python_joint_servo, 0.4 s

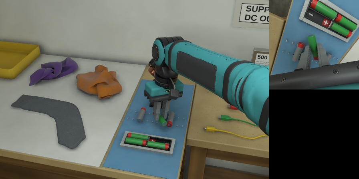R joints 34 5 98 6 77 -5, 612 -337 57, 5 9 -99, 49 86 11, 17. Camera 206 343 684, 50 -67 -55, -81 -59 -2
arm.servo_j([0.586, 0.094, 1.711, 0.110, 1.345, -0.091])
arm.gripper.move(0.017)

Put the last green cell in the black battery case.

arm.servo_j([0.567, 0.076, 1.754, 0.164, 1.493, -0.855])
arm.gripper.move(0.000)
